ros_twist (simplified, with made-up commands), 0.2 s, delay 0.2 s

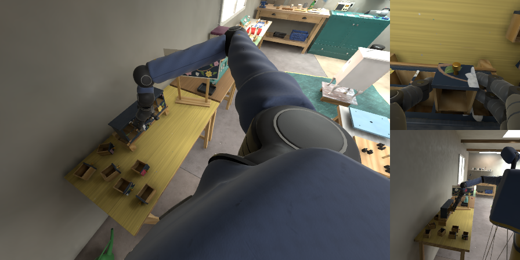R 718 -207 227, 38 12 -92, -29 96 0, 65, tips 0 -44 177, 15 43 178, -15 43 178. Base. Camera 110 -60 864, 43 -42 -80, -70 -71 0

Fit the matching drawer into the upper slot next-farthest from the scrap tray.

twist: {linear: {x: 0.070, y: 0.021, z: 0.002}, angular: {x: 0.03, y: -0.01, z: 0.00}}
gripper: {position: 0.050}
thumb: {thumb_x: 0.000, thumb_y: 0.000, thumb_z: 0.000}
index: {index_x: 0.000, index_y: 0.000, index_z: 0.000}
middle: {middle_x: 0.000, middle_y: 0.000, middle_z: 0.000}
cmd_vel: {linear: {x: 0.000, y: 0.000}, angular: {z: 0.00}}
